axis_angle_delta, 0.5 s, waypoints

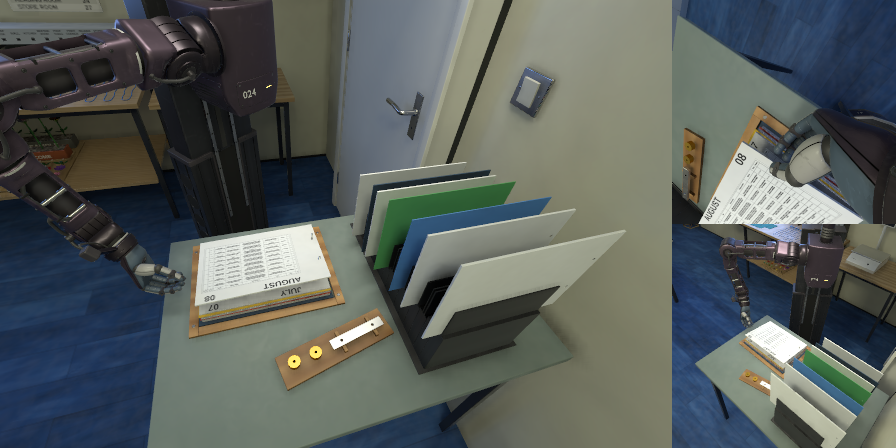R 224 -381 84, 80 55 -24, -5 -34 -94, 9, tips 12 28 104, 18 50 105, 3 51 105, -11 48 102, -24 49 92. Base. Camera 703 -518 660, -39 61 -70, 81 59 6

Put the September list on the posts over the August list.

position: 3.8 0.7 5.9; rotation: -0.46 -0.75 0.47 20.9; gripper: 1.3; thumb: 0.1 -0.2 0.0; index: 0.0 0.2 0.1; middle: 0.0 0.1 0.0; ring: 0.1 0.5 0.0; little: 0.0 0.5 0.0
base: 0.0 0.0 0.0
